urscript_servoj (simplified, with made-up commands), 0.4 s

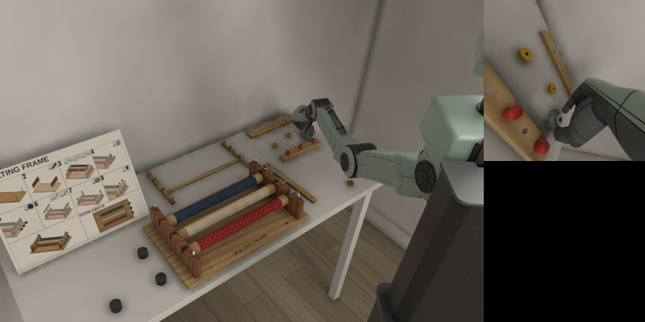R joints -16 50 42 -4 -45 -39, 887 202 853, 36 -35 -86, 70 72 0, 20, tips 19 29 149, 20 84 150, 8 52 89, -13 49 80. Torso joints 609. Base. Camera -602 395 1871, 77 4 -63, 8 -100 4
servoj([-0.2743, 0.8657, 0.7329, -0.0651, -0.7927, -0.6787])
rq_move(211)
set_thumb([0.019, 0.029, 0.149])
set_index([0.020, 0.084, 0.150])
set_middle([0.008, 0.052, 0.089])
set_ring([-0.013, 0.049, 0.080])
set_torso([0.609])
set_base([0.000, 0.000, 0.0000])

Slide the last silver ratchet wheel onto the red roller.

servoj([-0.2708, 0.8609, 0.7162, -0.0569, -0.7614, -0.6806])
set_middle([0.008, 0.053, 0.089])
set_base([0.000, 0.000, -0.0004])
